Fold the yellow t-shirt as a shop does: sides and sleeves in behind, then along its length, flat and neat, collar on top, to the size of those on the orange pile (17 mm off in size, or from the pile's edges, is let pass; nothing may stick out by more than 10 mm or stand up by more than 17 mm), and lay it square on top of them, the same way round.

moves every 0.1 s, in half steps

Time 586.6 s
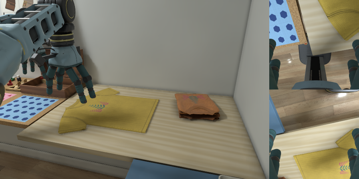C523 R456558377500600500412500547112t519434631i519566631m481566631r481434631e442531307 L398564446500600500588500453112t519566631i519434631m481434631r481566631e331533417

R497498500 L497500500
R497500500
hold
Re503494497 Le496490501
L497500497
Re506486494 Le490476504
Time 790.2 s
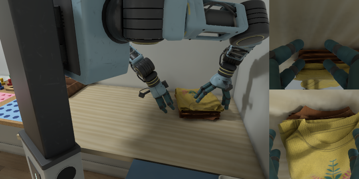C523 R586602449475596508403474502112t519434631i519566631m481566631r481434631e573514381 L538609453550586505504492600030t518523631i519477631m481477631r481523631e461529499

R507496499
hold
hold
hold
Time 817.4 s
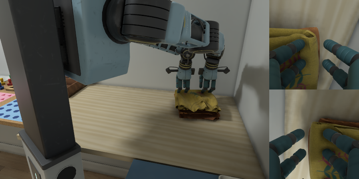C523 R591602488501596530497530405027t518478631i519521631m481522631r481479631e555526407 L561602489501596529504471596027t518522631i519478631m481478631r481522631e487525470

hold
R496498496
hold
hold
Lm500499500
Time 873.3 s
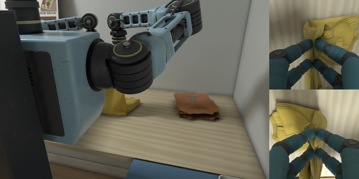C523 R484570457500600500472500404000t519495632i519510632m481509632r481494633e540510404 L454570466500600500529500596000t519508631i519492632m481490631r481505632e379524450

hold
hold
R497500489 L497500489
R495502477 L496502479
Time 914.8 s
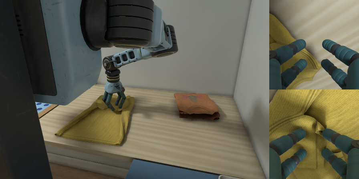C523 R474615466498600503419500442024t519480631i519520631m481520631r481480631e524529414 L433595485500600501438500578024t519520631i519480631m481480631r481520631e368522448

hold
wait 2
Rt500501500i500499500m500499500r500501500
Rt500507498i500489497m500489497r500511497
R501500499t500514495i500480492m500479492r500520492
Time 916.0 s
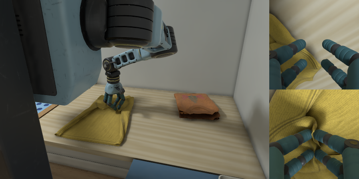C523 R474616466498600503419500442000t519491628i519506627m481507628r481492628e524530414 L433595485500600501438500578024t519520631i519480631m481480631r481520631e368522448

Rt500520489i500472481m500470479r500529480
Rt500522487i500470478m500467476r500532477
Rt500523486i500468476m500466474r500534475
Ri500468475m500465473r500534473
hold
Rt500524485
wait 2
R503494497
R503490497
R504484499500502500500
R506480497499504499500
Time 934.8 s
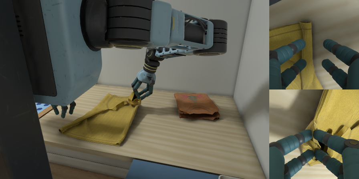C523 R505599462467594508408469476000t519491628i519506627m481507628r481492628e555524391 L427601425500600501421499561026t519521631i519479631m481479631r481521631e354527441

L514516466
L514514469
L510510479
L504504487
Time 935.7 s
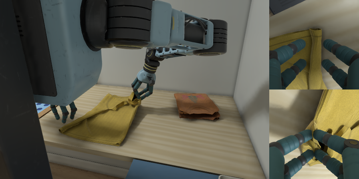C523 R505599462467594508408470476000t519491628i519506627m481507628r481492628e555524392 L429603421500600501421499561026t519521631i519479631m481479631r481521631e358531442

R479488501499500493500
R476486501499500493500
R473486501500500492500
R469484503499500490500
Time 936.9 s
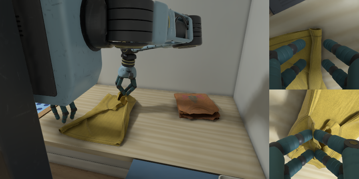C523 R486596467487599503404489475000t519491628i519506627m481507628r481492628e540521407 L429603421500600501421499561026t519521631i519479631m481479631r481521631e358531442

R448520515497496483500
R450524512499498487500
R457528511499498490500
R462532510499498493500
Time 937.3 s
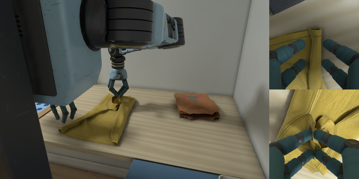C523 R478600469496600501404496473000t519491628i519506627m481507628r481492628e529523414 L429603421500600501421499561026t519521631i519479631m481479631r481521631e358531442

R467532507499498493500
R472532505500498494500
R477530505501498496500
R482528504
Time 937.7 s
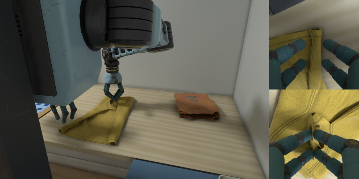C523 R473605471499600500404499472000t519491628i519506627m481507628r481492628e521526416 L429603421500600501421499561026t519521631i519479631m481479631r481521631e358531442

R486526500501498499500
R489522500500498500500
R492520500
R494518500501498501500
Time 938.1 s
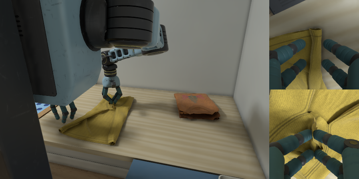C523 R471610472500600500404500471000t519491628i519506627m481507628r481492628e517529417 L429603421500600501421499561026t519521631i519479631m481479631r481521631e358531442

R496512499
hold
hold
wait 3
R504498499
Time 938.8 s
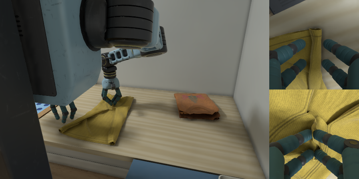C523 R470612472500600501404500470000t519491628i519506627m481507628r481492628e516530416 L429603421500600501421499561026t519521631i519479631m481479631r481521631e358531442

hold
hold
hold
hold
R500494497
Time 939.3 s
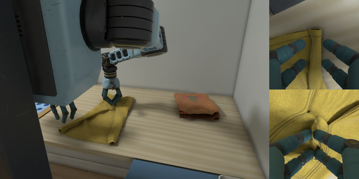C523 R470612472500600501404500470000t519491628i519506627m481507628r481492628e517530416 L429603421500600501421499561026t519521631i519479631m481479631r481521631e358531442

R500488497
R500482497
R499480499500502500500
R499482501
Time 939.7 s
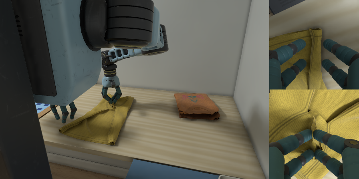C523 R470610472500600501404500471000t519491628i519506627m481507628r481492628e517529417 L429603421500600501421499561026t519521631i519479631m481479631r481521631e358531442

R497486503500504500500
R491490506500506500500
R486494508500508500500
R483498511500508500500
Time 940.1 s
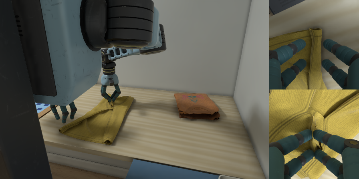C523 R468608474500600500403500474000t519491628i519506627m481507628r481492628e516528417 L429603421500600501421499561026t519521631i519479631m481479631r481521631e358531442

R483500511500508500500
R486506508500508500500
R490510507
R493514504501506499500
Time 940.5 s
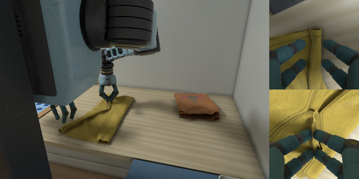C523 R466609476500600500402500478000t519491628i519506627m481507628r481492628e511529418 L429603421500600501421499561026t519521631i519479631m481479631r481521631e358531442

R496516504
R497516503
R499514501501502501500
hold
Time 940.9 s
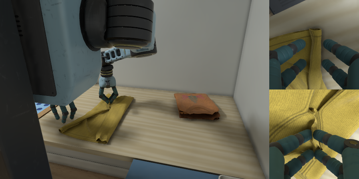C523 R465612476500600501402500480000t519491628i519506627m481507628r481492628e508531418 L429603421500600501421499561026t519521631i519479631m481479631r481521631e358531442

hold
hold
R500502497t500522487i500470478m500468476r500532477
R500504497t500519490i500474483m500471481r500529481
R500506497t500513494i500481489m500479488r500521488
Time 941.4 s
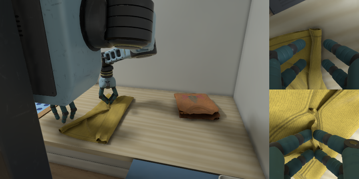C523 R465613476500600501402500480000t519491628i519506627m481507628r481492628e508531418 L429603421500600501421499561026t519521631i519479631m481479631r481521631e358531442

Rt500501500i500497499m500495498r500505498
Rt500493502i500509503m500508502r500493502
Rt500492503i500512504m500510503r500490503
Rt500492502i500512503m500511503r500490503
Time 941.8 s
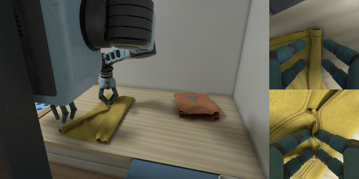C523 R465613476500600501402500480006t519488630i519509629m481510629r481490629e508531417 L429603421500600501421499561026t519521631i519479631m481479631r481521631e358531442

Rt500497500i500506501m500505501r500495501
Rt500499500
Rt500498500i500502500m500502500r500498500
hold
R503496497t500497500i500502500m500503500r500497500
R503484497m500502500r500498500
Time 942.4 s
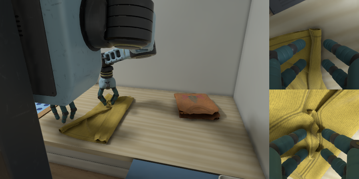C523 R465613476500600501402500480022t519481631i519519631m481519631r481481631e508531417 L429603421500600501421499561026t519521631i519479631m481479631r481521631e358531442

R501472496t500499500
R500464497
R501464496
R503464494
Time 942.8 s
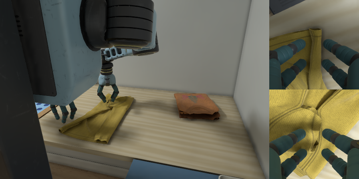C523 R465608476500600501402500480024t519480631i519520631m481520631r481480631e510529418 L429603421500600501421499561026t519521631i519479631m481479631r481521631e358531442

R504464490499502499500
R512464477
R522464462500504500500e552470496
R530468445499506501500
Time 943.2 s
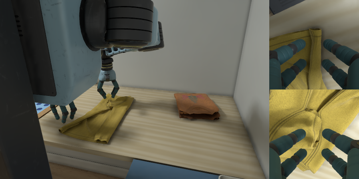C523 R466603474500600501402500481024t519480631i519520631m481520631r481480631e516525418 L429603421500600501421500561026t519521631i519479631m481479631r481521631e358531442

R536474437499506501500
R536480434499506501500
R535484435499506499500
R532488438499506499500
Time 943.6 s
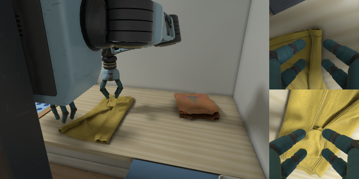C523 R473598463500600501401500485024t519480631i519520631m481520631r481480631e528521414 L429603421500600501421499561026t519521631i519479631m481479631r481521631e358531442

R530490442497506500500
R529494447499506501500
R527496451
R523496458500504500500
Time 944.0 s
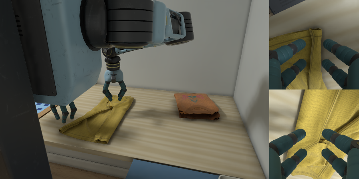C523 R477597454500600501401500488024t519480631i519520631m481520631r481480631e537519410 L429603421500600501421500561026t519521631i519479631m481479631r481521631e358531442

R519498462499504499500
R516498468
R513498473
R510498482499502501500
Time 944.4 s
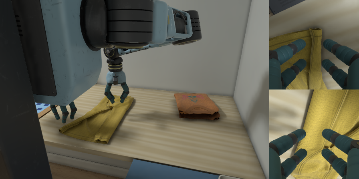C523 R480597448500600501400500490024t519480631i519520631m481520631r481480631e541518407 L429603421500600501421499561026t519521631i519479631m481479631r481521631e358531442

hold
R501500496
hold
hold
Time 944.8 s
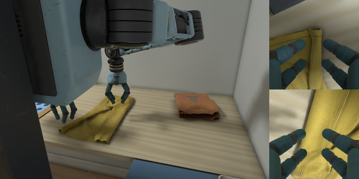C523 R481597447499600500400499491024t519480631i519520631m481520631r481480631e542518406 L429603421500600501421499561026t519521631i519479631m481479631r481521631e358531442

hold
R497498506
R493500513
R490500518500502500500
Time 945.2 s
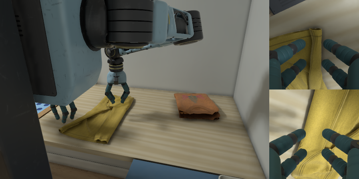C523 R480597448499600500400499491024t519480631i519520631m481520631r481480631e541519407 L429603421500600501421499561026t519521631i519479631m481479631r481521631e358531442

R488500523501504499500
R487500527501504499500
R487502530500506500500
R484504532500506500500
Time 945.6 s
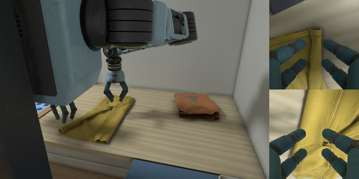C523 R479597452500600500400500493024t519480631i519520631m481520631r481480631e538519410 L429603421500600501421499561026t519521631i519479631m481479631r481521631e358531442

R484506535500506500500
R481510541501506501500
R481512544501506501500
R483514545503508500500
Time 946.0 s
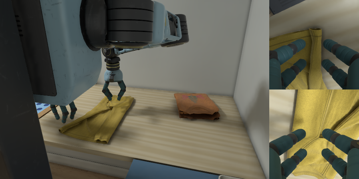C523 R475599460500600500400500497024t519480631i519520631m481520631r481480631e532521413 L429603421500600501421499561026t519521631i519479631m481479631r481521631e358531442

R484514547501508499500
R485516545501508499500
R485518545500508500500
R487522544503508500500
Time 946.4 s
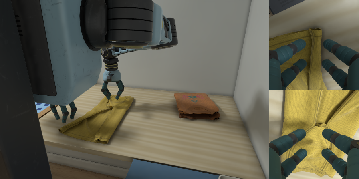C523 R473601468500600500400500502024t519480631i519520631m481520631r481480631e524524416 L429603421500600501421499561026t519521631i519479631m481479631r481521631e358531442

R490526544503508500500
R493530538503508500500
R494530531501508501500
R497532517
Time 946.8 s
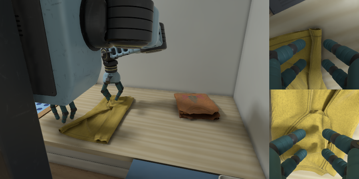C523 R471606475500600500400500506024t519480631i519520631m481520631r481480631e515527417 L429603421500600501421499561026t519521631i519479631m481479631r481521631e358531442

R499530507
R500528500
R501524499
R501522499
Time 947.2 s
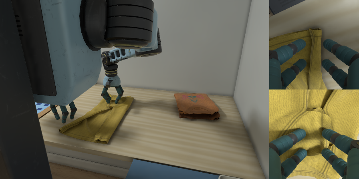C523 R471612477499600500400499508024t519480631i519520631m481520631r481480631e512530417 L429603421500600501421499561026t519521631i519479631m481479631r481521631e358531442

R500522497
hold
hold
hold
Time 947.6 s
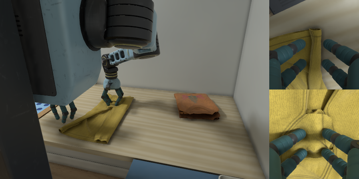C523 R471615477500600500400500508024t519480631i519520631m481520631r481480631e511532417 L429603421500600501421499561026t519521631i519479631m481479631r481521631e358531442

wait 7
R501502499
Ri500499500m500499499r500501500
Rt500507498i500489496m500488496r500511496
Rt500514495i500479491m500478491r500521491
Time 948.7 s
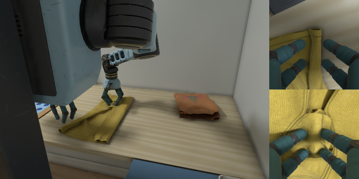C523 R471615477500600500400500508020t519482630i519518630m481517630r481483630e510532417 L429603421500600501421499561026t519521631i519479631m481479631r481521631e358531442

Rt500517493i500474488m500474488r500526488
Rt500514494i500480490m500480490r500520490
Rt500509497i500487495m500485494r500515494
Rt500511496i500484493m500483492r500517492
Rt500516493i500479488m500477487r500523487
Rt500520490i500474483m500472482r500528482
Rt500523486i500469477m500467476r500533476
Rt500524486i500468476m500466475r500534475
hold
Rm500466474
Rr500534474
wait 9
R500492497
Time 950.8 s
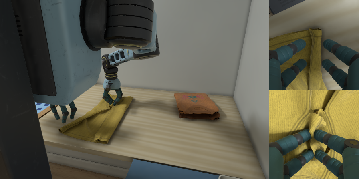C523 R471615477500600500400500508000t519490628i519506627m481507628r481492628e510532417 L429603421500600501421499561026t519521631i519479631m481479631r481521631e358531442

R499484496
R497478497501498499500
R497478497500496500500
R496482499500492500500
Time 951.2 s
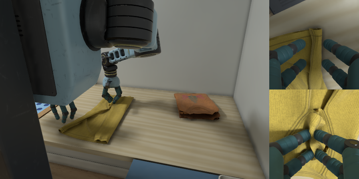C523 R470612477500600501400500506000t519490628i519506627m481507628r481492628e511530417 L429603421500600501421499561026t519521631i519479631m481479631r481521631e358531442

R493488499500490500500
R492492500500486500500
R490494498500484500500
R490496498500482500500
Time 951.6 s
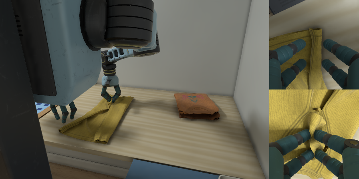C523 R469610477500600500400500498000t519490628i519506627m481507628r481492628e511530418 L429603421500600501421499561026t519521631i519479631m481479631r481521631e358531442

R490496498500482500500
R489502500500484500500
R490506498500486500500
R490510498500488500500
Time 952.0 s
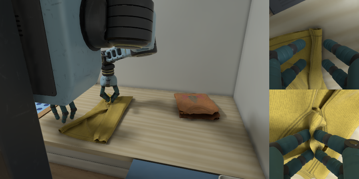C523 R467611477500600500401500488000t519490628i519506627m481507628r481492628e508530418 L429603421500600501421499561026t519521631i519479631m481479631r481521631e358531442

R492510497500488500500
R493510499501490501500
R496508499503492500500
R499506499
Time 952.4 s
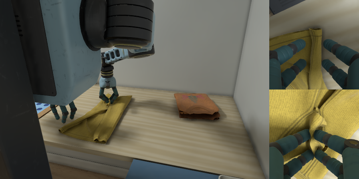C523 R465613478500600501402500483000t519490628i519506627m481507628r481493628e506531418 L429603421500600501421499561026t519521631i519479631m481479631r481521631e358531442

R500502497
hold
hold
hold
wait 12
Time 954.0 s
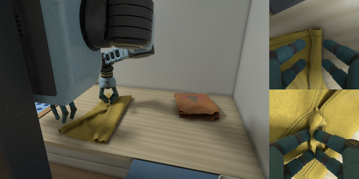C523 R465613478500600501402500482000t519490628i519506627m481507628r481494628e506531418 L429603421500600501421499561026t519521631i519479631m481479631r481521631e358531442

Rr500532475
hold
hold
hold
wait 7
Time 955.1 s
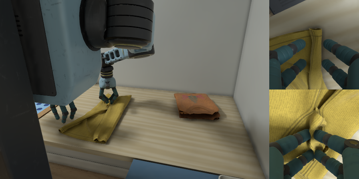C523 R465613478500600501402500482000t519490628i519506627m481506628r481494628e506531418 L429603421500600501421499561026t519521631i519479631m481479631r481521631e358531442

hold
hold
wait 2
R503494497503500500500
R507488496507502501500
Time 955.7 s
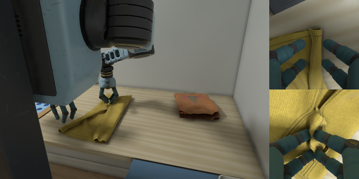C523 R465613478500600501402500482000t519490628i519506627m481505628r481494628e506531418 L429603421500600501421499561026t519521631i519479631m481479631r481521631e358531442

R511482494511502503500
R516476493514504503500
R520472492518504504500
R523466492521504504500
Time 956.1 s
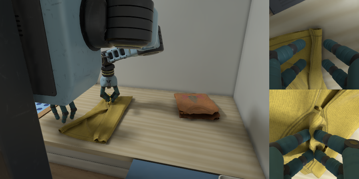C523 R467610477499600508401500484000t519490628i519506627m481505628r481494628e515528417 L429603421500600501421500561026t519521631i519479631m481479631r481521631e358531442

R528462489524508504500
R534456489525512503500t500525486
R544456488525516503500
R548456486523516503500e565466478
